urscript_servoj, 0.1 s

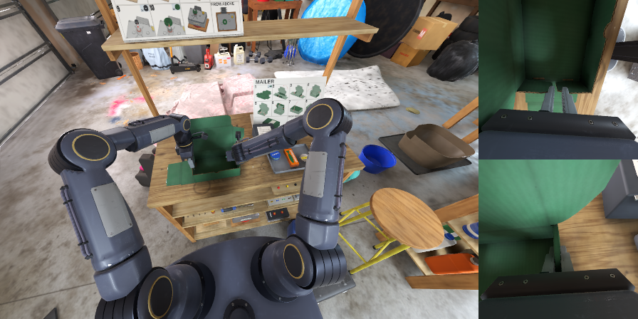R joints 4 49 21 106 -108 38 99, 572 -107 912, 59 -1 -81, -1 -100 0, 9. L joints 0 53 20 74 -35 72 -59, 541 115 946, -13 0 -99, -99 0 13, 14. Torso joints 554. Base. Head -12 52. Camera 44 -16 1561, 61 -12 -78, -20 -98 0
servoj([0.0647, 0.8562, 0.3742, 1.8480, -1.8854, 0.6573, 1.7219]) # right
rq_move(235) # right
servoj([0.0018, 0.9328, 0.3525, 1.2832, -0.6174, 1.2634, -1.0227]) # left
rq_move(222) # left
set_torso([0.554])
set_base([0.000, 0.000, 0.0000])
set_head([-0.2017, 0.9018])

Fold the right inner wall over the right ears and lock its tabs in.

servoj([0.0779, 0.8969, 0.3655, 1.8432, -1.9490, 0.6510, 1.7743]) # right
rq_move(240) # right
servoj([0.0055, 0.9455, 0.3496, 1.2841, -0.6188, 1.2549, -1.0248]) # left
rq_move(218) # left
set_torso([0.552])
set_base([0.000, 0.000, 0.0004])
